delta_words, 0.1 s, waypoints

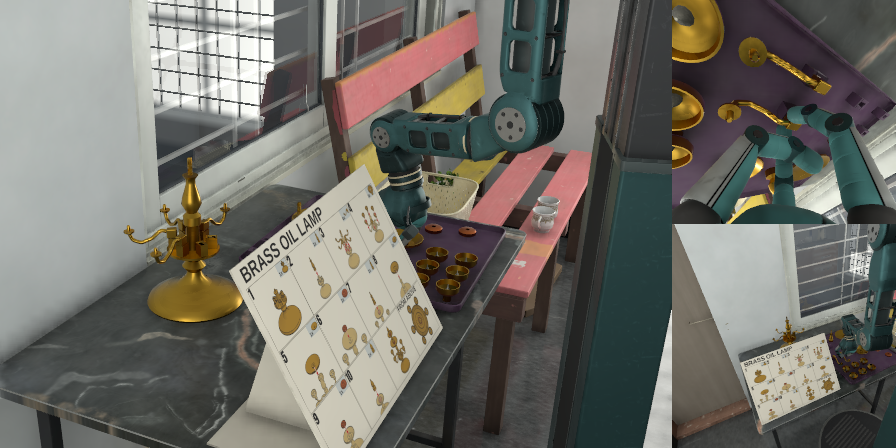R 93 680 1429, -34 93 15, -85 -37 37, 21, tips 0 30 106, 12 7 151, -11 6 151. Base. Camera 718, 1 40 92, 100 -3 0

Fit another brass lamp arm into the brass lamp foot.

R left 50 up 53 near 5 tipnear 3 cw 9 close 14t500500500i482490488m518489487 B500500500
